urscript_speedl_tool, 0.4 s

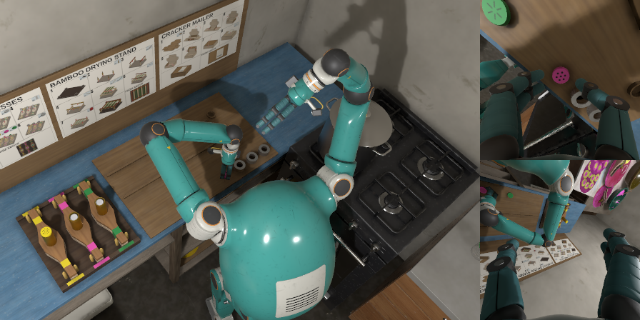R 210 964 776, -62 75 -25, -29 -51 -81, 126, tips 0 -75 146, 12 74 147, -12 74 147. L 150 1535 957, 0 100 -1, 10 1 100, 48, tips 0 33 145, 12 -32 147, -12 -32 147. Base. Camera 1600, 11 83 54, 99 -13 0

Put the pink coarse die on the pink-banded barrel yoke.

speedl(in_tool([0.000, 0.000, 0.000, 0.00, 0.00, 0.00]), a=5) # right
rq_move(0) # right
set_thumb([0.000, 0.000, 0.000]) # right
set_index([0.000, 0.000, 0.000]) # right
set_middle([0.000, 0.000, 0.000]) # right
speedl(in_tool([-0.016, 0.009, 0.089, 0.00, 0.00, 0.00]), a=5) # left
rq_move(158) # left
set_thumb([0.000, 0.000, 0.000]) # left
set_index([0.000, 0.000, 0.000]) # left
set_middle([0.000, 0.000, 0.000]) # left
set_base([0.000, 0.000, 0.000])
